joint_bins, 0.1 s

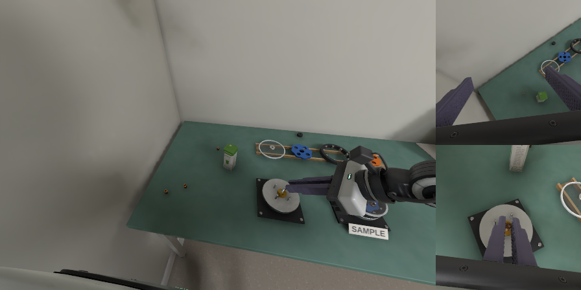R joints 64 78 -74 130 -95 46 -10, 416 -178 112, 34 54 -77, 85 -52 1, 11. L joints 151 -15 127 44 -110 -94 137, 586 183 602, 57 -31 -76, -48 -88 0, 128. Torso joints 394. Base. Camera 151 13 517, 71 11 -70, 16 -99 0

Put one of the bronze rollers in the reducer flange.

125 131 127 129 127 124 125 16 128 128 128 129 128 128 128 255 128 128 128 128
